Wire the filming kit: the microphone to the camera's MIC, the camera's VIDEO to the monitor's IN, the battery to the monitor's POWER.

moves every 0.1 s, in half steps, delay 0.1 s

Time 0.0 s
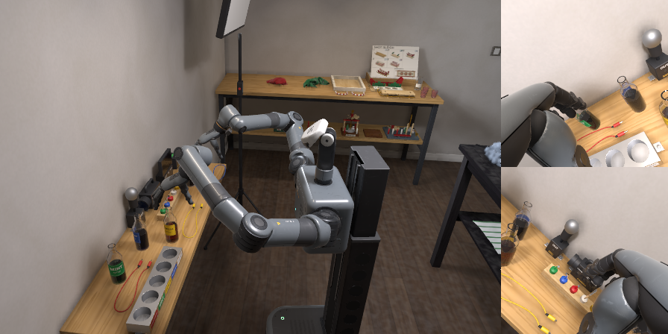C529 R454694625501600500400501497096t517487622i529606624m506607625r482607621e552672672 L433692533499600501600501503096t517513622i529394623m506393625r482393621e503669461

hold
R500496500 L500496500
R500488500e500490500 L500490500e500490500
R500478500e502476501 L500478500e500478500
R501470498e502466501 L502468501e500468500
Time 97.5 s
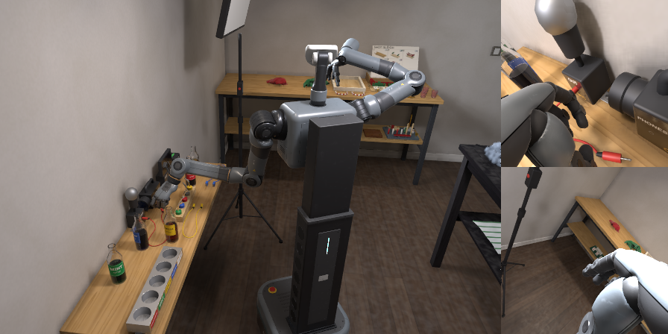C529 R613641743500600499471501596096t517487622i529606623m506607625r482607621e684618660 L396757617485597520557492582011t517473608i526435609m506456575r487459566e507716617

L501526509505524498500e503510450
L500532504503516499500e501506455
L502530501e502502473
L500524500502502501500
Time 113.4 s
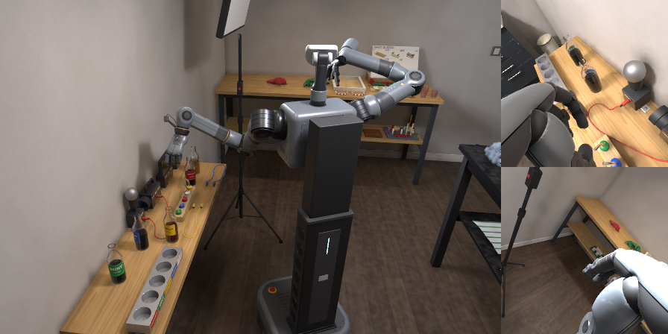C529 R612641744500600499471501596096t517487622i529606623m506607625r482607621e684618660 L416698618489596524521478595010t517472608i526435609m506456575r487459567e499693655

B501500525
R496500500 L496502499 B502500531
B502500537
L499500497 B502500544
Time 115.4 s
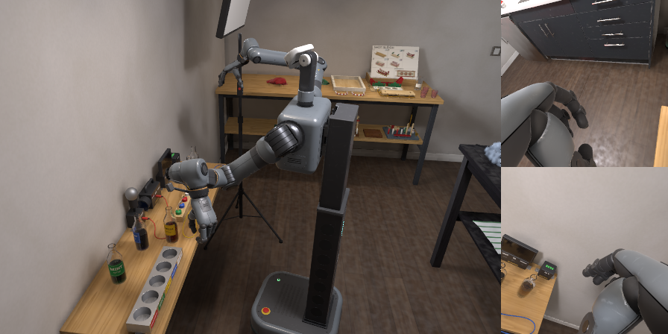C529 R473641720501600500405501532096t517487622i529606623m506607625r482607621e586619730 L462699487474596506434478572010t517472608i526435609m506456575r487459567e479694578

B505500579
B505500577
B505500574
B505500570
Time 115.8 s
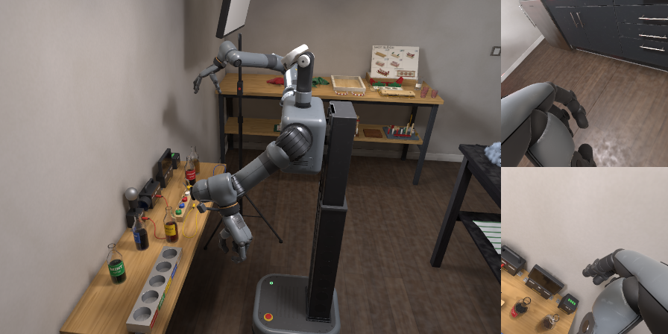C529 R447641694501600500400501509096t517487622i529606623m506607625r482607621e553619731 L491699466474596499419478555010t517472608i526435609m506456575r487459567e486694558

R502500501 B504500565
B504500560
B504500554
L499500502 B503500549
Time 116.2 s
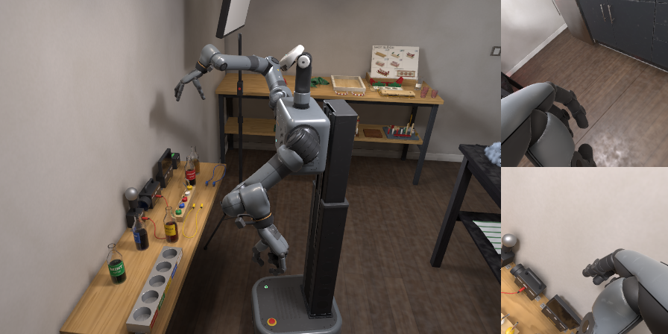C529 R430641670501600500401501489096t517487622i529606623m506607625r482607621e527618725 L518699454474596494410478538010t517472608i526435609m506456575r487459567e496694543

R501500503 B502500543
B502500537
B502500529
B502500523
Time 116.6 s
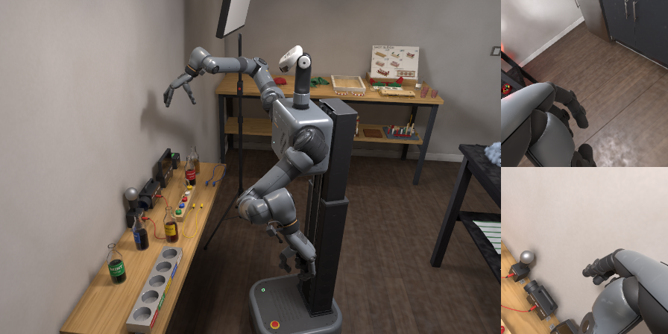C529 R422641652501600500403501477096t517487622i529606623m506607625r482607621e511618719 L536699449475596491406478526010t517472608i526435609m506456575r487459567e504694534

L497498501 B502500517
R500500504 B501500510
L497500501
hold
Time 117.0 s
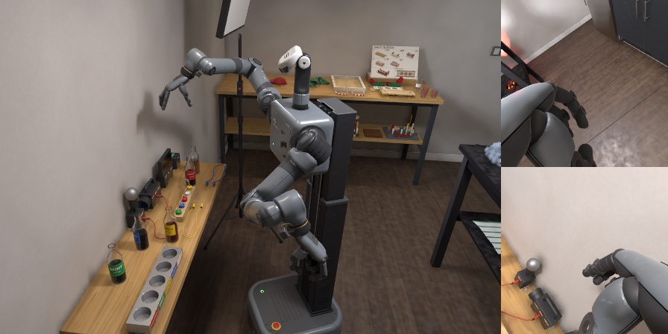C529 R420641646501600501404501473096t517487622i529606623m506607625r482607621e504618716 L542699448476596490405478522010t517472608i526435609m506456575r487459567e507693531

hold
hold
hold
hold
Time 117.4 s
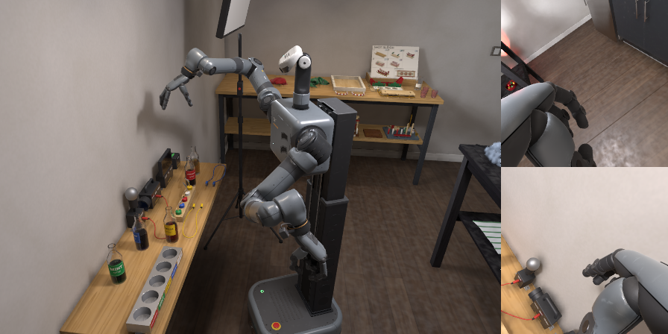C529 R420641646501600500404501473096t517487622i529606623m506607625r482607621e504618716 L542699448476596490405478522010t517472608i526435609m506456575r487459567e507693531

hold
hold
R502502501 L500502500
R500512500e500512500 L500512500e500512500
R500528500e498530499 L500528500e500528500
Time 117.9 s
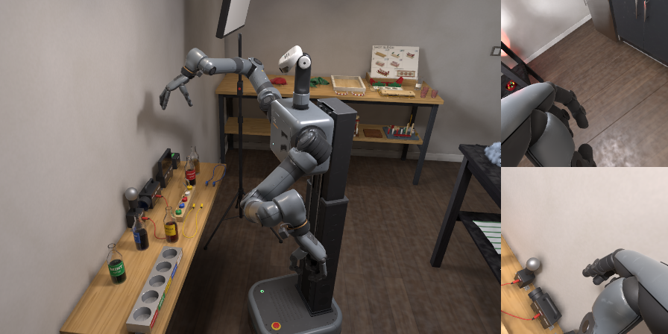C529 R420641646501600500404501473096t517487622i529606623m506607625r482607621e505617716 L542699448476596490405478522010t517472608i526435609m506456575r487459567e507694531

R500538500e498540499 L500538500e500538500
R498538499e498540499 L500536500e499538497
R500526500e498530499 L500526500e499530497
L500512500
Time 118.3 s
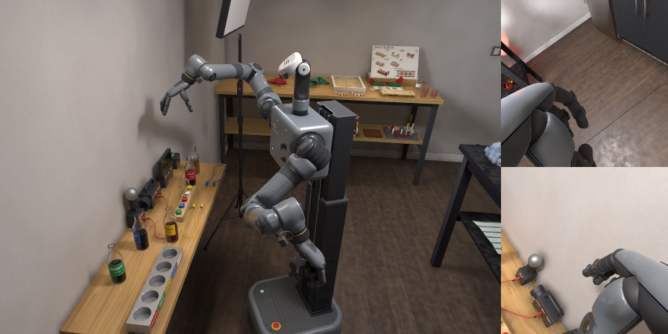C529 R420649646501600500404501473096t517487622i529606623m506607625r482607621e505625716 L542706448476596490405478522010t517472608i526435609m506456575r487459567e507701531

R502502501
hold
hold
L500500500
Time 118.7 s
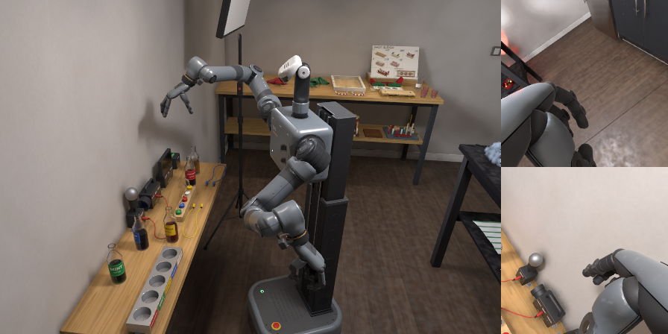C529 R420650646501600500404501473096t517487622i529606623m506607625r482607621e505627716 L542708448476596490405478522010t517472608i526435609m506456575r487459567e507703531

hold
Rr500498500
Rr502475501
Rr505446485
Rr504441460
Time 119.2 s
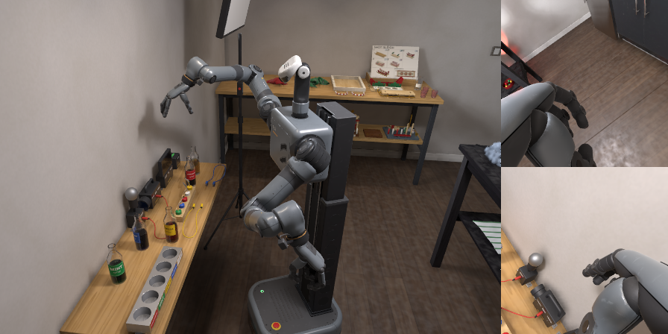C529 R420650646501600500404501473096t517487622i529606623m506607625r483600622e505626716 L542708448476596490405478522010t517472608i526435609m506456575r487459567e507703531

Rr502461447
Rr501486465
hold
Rr500500495
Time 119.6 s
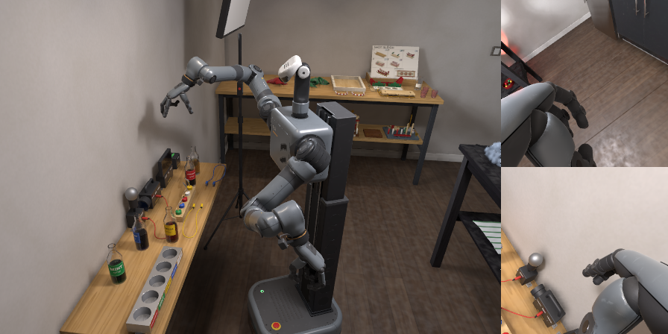C529 R420650646501600500404501473096t517487622i529606623m506607625r487540572e505626716 L542708448476596490405478522010t517472608i526435609m506456575r487459567e507703531

R499502497t500503501i500497501m500497500r500501496
R494508493496496500500t500508502i499492501m500491500
R489516485490490503500t500512502i499489501m500488500
R478528474483486504500t500511501i499488500m500488500
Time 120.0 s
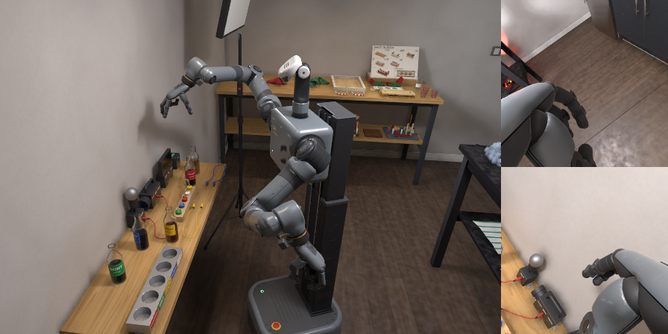C529 R420651645501600499404500472096t517490623i529602625m506603625r487541567e504627716 L542708448476596490405478522010t517472608i526435609m506456575r487459567e507703531

R471540465478480506500t500511500i499489500m500488500
R466548461475478509500t500509500i499489500m500488500
R464552462473480513500t500510500i499488500m500488500
R466556462472480517500t500511500i499489500m500488500
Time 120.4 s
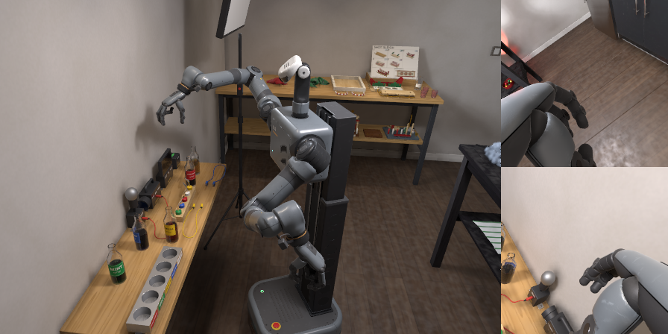C529 R414659638497599484409491459066t517504624i527587625m506588625r487541567e503628716 L542708448476596490405478522010t517472608i526435609m506456575r487459567e507703531

R469560466471482518500t500510500i499488500m500488500
R472562474473484519500t500509500i499488500m500488500
R476564479472486521500t500509500i499488500m500488500
R482566486472490526500t500510500i499494500m500495500
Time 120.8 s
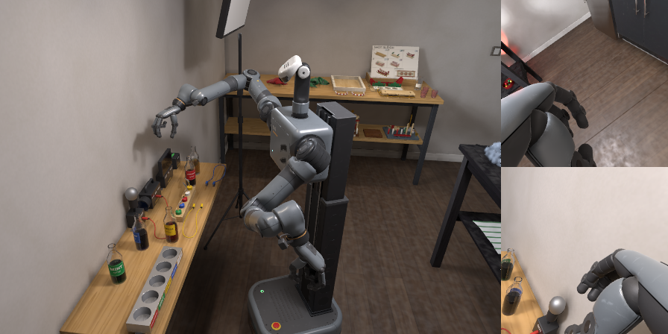C529 R406671630489592463418471451040t517516624i526572625m506573625r487541567e501633717 L542708448476596490405478522010t517472608i526435609m506456575r487459567e507703531

R490564492476492527500t500511500i500495500m500495500
R503550493481494520500t500506499i500495499m500496499r500500499
R509538495486496514500t502520494i499488497m500487496r500500497
R508532501488498513500t500502500i500499500m500499500r500499500
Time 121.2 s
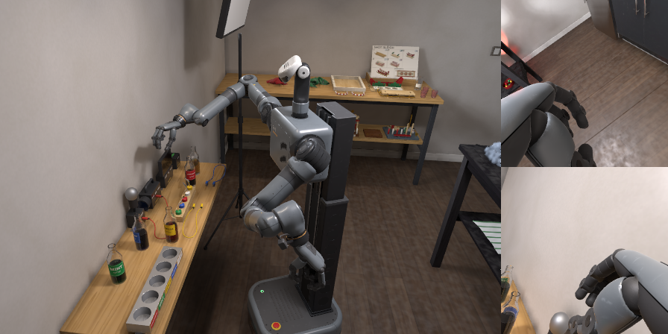C529 R404684626477581447429449452020t517528624i525564625m506565625r487541567e500641718 L542708448476596490405478522010t517472608i526435609m506456575r487459567e507703531

R505530504488500514500i500504501m500503501
R516542504485500520500m500506502
R530558506483500526500
R546566508482504529500
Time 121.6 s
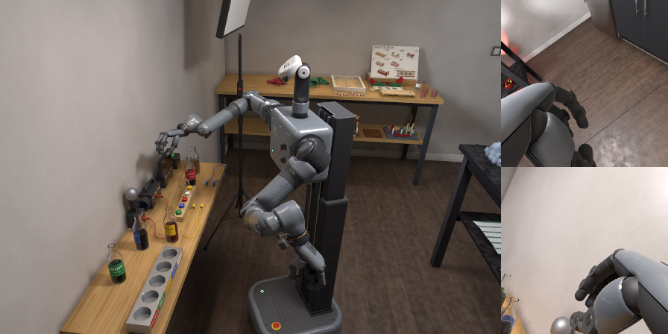C529 R406692626468573439436436457016t517531624i525563625m506563624r487540567e506664721 L542708448476596490405478522010t517472608i526435609m506456575r487459567e507702531

R561566510483506532500e600634471
R575564513485508531500e611606465
R586562511491510527500
R587558514496514520500
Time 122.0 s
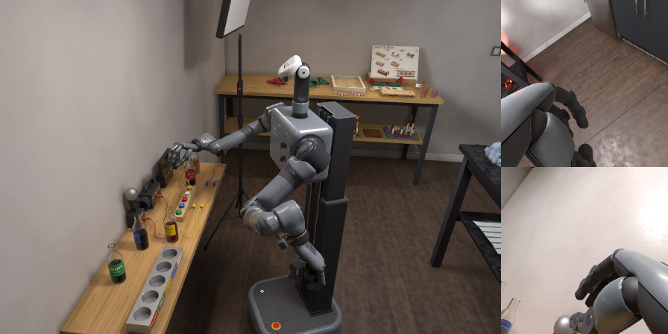C529 R418706629451556433451419469018t517530624i525564625m506564625r487540567e527692716 L542708448476596490405478522010t517472608i526435609m506456575r487459567e507703531

R585556519502516512500
R576558526506520500500
R561558536510522491500
R547556543511524483500
